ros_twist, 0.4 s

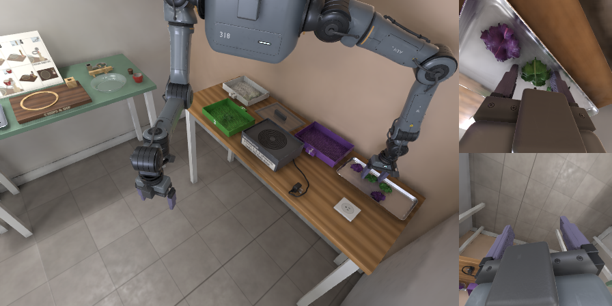R 516 -147 159, 0 0 -100, 0 -100 0, 94. L -7 668 16, 0 0 -100, -5 100 0, 67. Base. Camera 882 163 876, -67 -15 -73, -29 95 7

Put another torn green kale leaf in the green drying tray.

right_twist: {linear: {x: 0.000, y: 0.000, z: 0.000}, angular: {x: 0.00, y: 0.00, z: 0.00}}
right_gripper: {position: 0.094}
left_twist: {linear: {x: 0.000, y: 0.000, z: 0.002}, angular: {x: 0.00, y: 0.00, z: 0.00}}
left_gripper: {position: 0.063}
cmd_vel: {linear: {x: 0.000, y: 0.000}, angular: {z: 0.000}}
